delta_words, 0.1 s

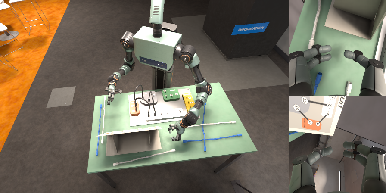R -290 903 667, 1 1 -100, 40 -92 -1, 23, tips 0 -20 129, 12 19 131, -12 20 131. L 152 1115 503, -48 87 -12, -33 -5 94, 27, tips 0 22 129, 12 -22 130, -12 -22 130. Base. Camera 1188, -3 78 62, 100 4 0

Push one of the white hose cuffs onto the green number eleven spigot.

R right 0 tipaway 0t500500500i500500500m500500500 L right 12 down 11 near 29 tipaway 3 ccw 3 tipright 9t500501500i500500500m500500500 B500500500
